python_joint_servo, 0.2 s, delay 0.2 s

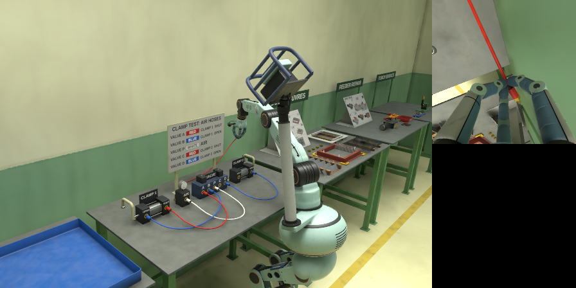R joints 23 40 45 3 69 24, 634 -275 180, 23 -13 -96, 65 -71 25, 1, tips 0 -2 146, 11 9 146, -8 4 144. Torso joints 162. Base. Camera -880 1529 932, 65 -68 -32, -72 -70 3
arm.servo_j([0.409, 0.699, 0.787, 0.050, 1.211, 0.415])
arm.gripper.move(0.001)
arm.move_thumb(0.000, -0.002, 0.146)
arm.move_index(0.011, 0.009, 0.146)
arm.move_middle(-0.008, 0.004, 0.144)
torso.move(0.162)
base.move(0.000, 0.000, 0.000)

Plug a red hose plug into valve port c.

arm.servo_j([0.450, 0.597, 0.745, 0.062, 1.174, 0.253])
arm.gripper.move(0.014)
arm.move_thumb(0.000, 0.017, 0.134)
arm.move_index(-0.013, -0.007, 0.129)
arm.move_middle(0.011, -0.006, 0.131)
